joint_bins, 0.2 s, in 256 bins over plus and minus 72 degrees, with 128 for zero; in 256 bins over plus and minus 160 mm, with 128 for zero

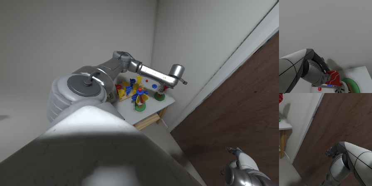R joints -11 14 -15 143 0 -94 18, 409 -265 1020, 0 0 -100, 100 0 0, 104, tips 9 -10 133, 25 112 135, 7 113 135, -11 113 131. L joints 53 47 -73 103 27 -81 79, 680 230 1019, -4 20 -98, -99 -16 1, 0, tips 17 -44 134, 25 -60 134, 6 -58 133, -11 -43 71. Torso joints 914. Base. Head 43 54. Camera 108 51 1603, 43 41 -81, 69 -73 0

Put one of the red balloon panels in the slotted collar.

128 128 128 128 128 128 128 255 128 128 128 128 128 128 128 128 128 128 128 128 128 127 127 127 127 127 128 0 128 128 128 128 128 128 128 128 128 128 128 128 128 128 128 128 128 128
